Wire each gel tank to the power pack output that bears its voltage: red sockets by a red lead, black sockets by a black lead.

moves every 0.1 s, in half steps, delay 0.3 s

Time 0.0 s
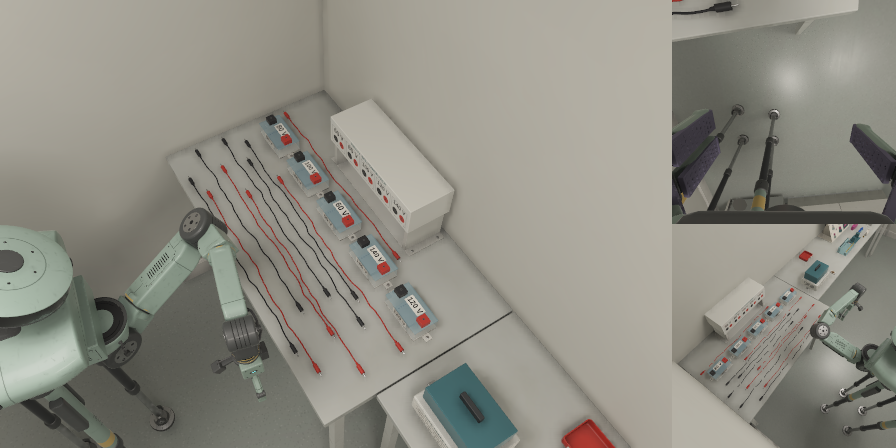C555 R449869393500600500540500408120e414828474

hold
B504499501
B513495505
B526490510
B539485514
B549482517
B556480519
B559479521
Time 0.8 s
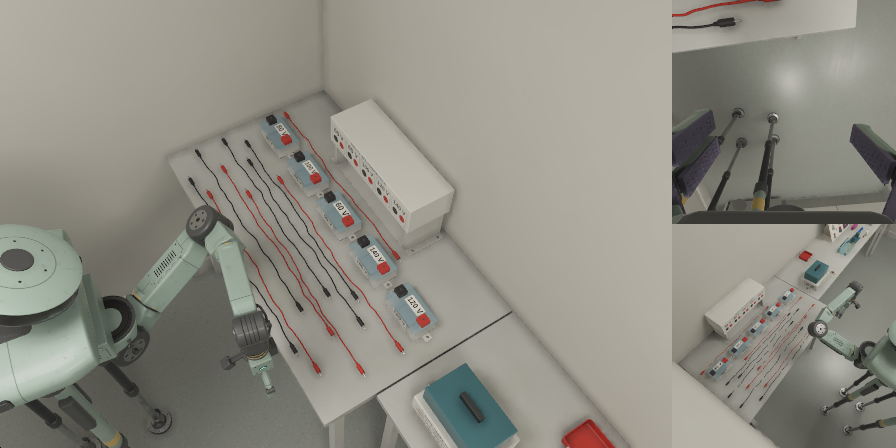C555 R457869396500600500542500409120e419828476

B557480521
B553481519
B547483517
B537486514
B526490509
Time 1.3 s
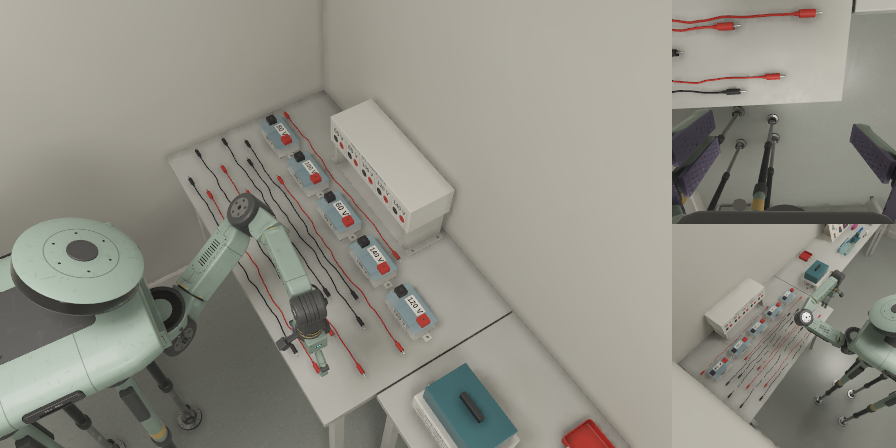C555 R488869410500600500549500413120e443828486

B512495504
hold
hold
R498500499500500500500 B501500500
R500502497497500500500
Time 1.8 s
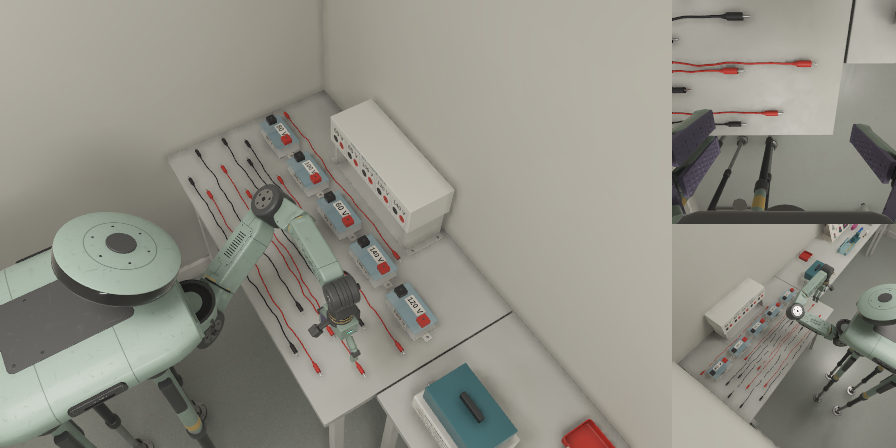C555 R503869417500600500552500414120e458828493

R495504494492498504500e494500505
R485502484485494507500e486498509
R478502476479492509500e478498513
R474502468470488510500e471502519
R469496460462484514500e465504524
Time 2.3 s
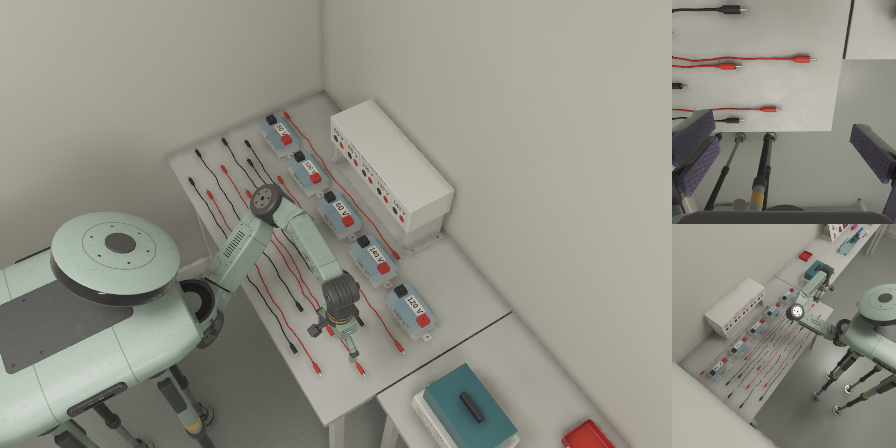C555 R502869416498600496553498415120e458828494

R467486454457478518500e458504527
R469476448450472521500e450504528
R474462444445468522500e444504529
R481446444440460525500e439506530
R497430450436454527500e432506529
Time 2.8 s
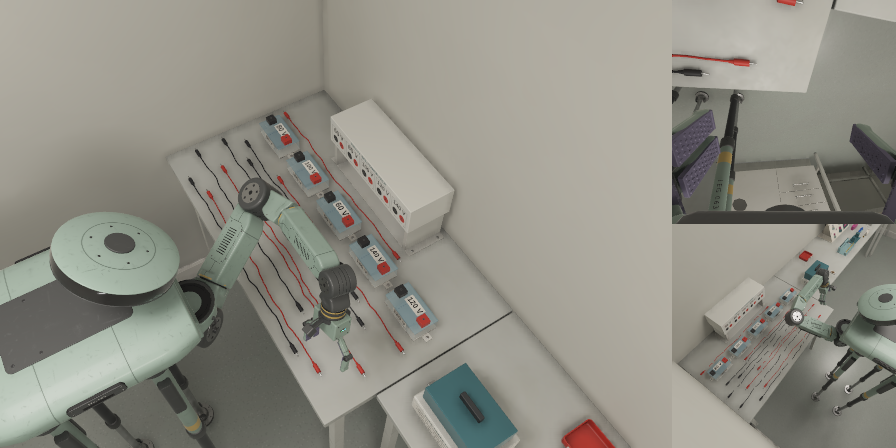C555 R494868406489593464567480428120e449828499

R514416461430446531500e426508527
R534404480431438534500e421508524
R554398505430432535500e416508520
R572400533428426537500e411508517
R589410565429422540500e411510514
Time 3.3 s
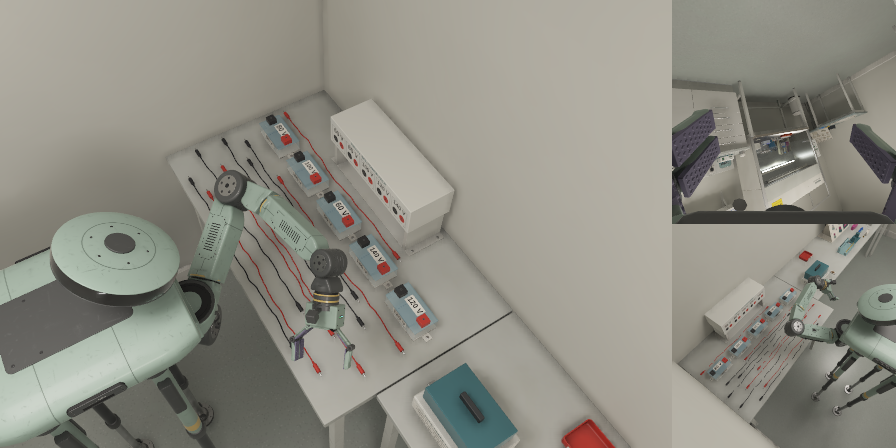C555 R493850393496555417594473478120e433828506

R596428600431418544500e412510508
R596452630433416545500e410510504
R586480654437416546500e412510498
R568510671440416548500e414510492
R545536679443418548500e417508489
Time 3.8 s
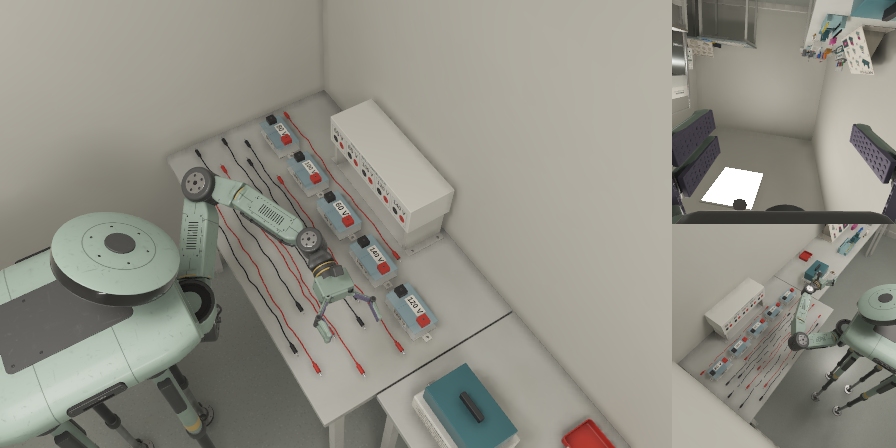C555 R514827409550507413585519550120e410829510

R521560681447422548500e420506484
R496576668453428547500e427504481
R473590649457434545500
R456594629462440542500e442502478
R444594610465444541500e447500478
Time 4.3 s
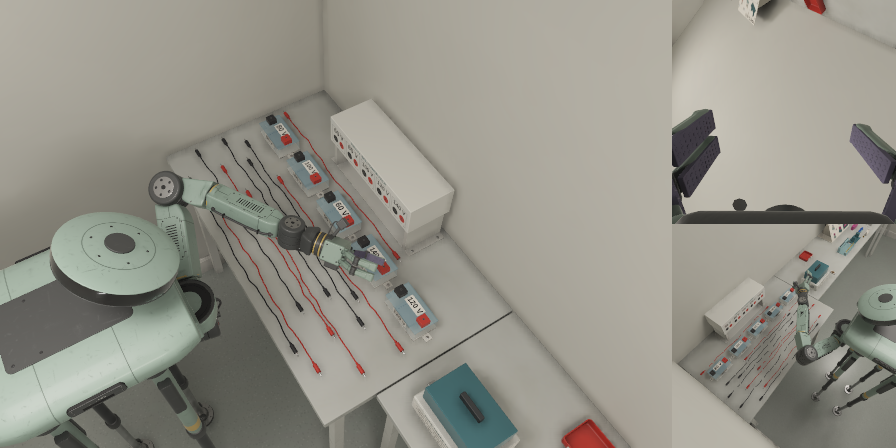C555 R527835454594509467516575564120e387831508

R439586587468452536500e457498478
R441574564475462531500e463496480
R445564549477468528500e470496483
R454548533483476523500e478496486
R469532519489486515500
